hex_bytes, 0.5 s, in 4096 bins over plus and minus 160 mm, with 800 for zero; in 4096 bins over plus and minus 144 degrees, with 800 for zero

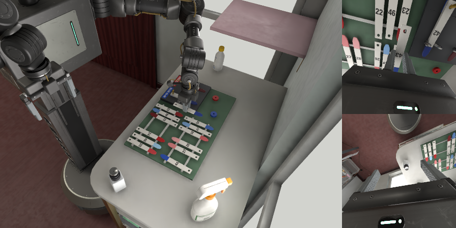R -337 547 487, 0 100 0, 63 0 78, 110. L 92 861 756, 1 100 0, 50 0 87, 20. Base. Camera 952, 2 77 64, 100 -2 0

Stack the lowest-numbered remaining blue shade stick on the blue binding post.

800800800800800800000AFDC2880E8027FC7F9DAD800800800
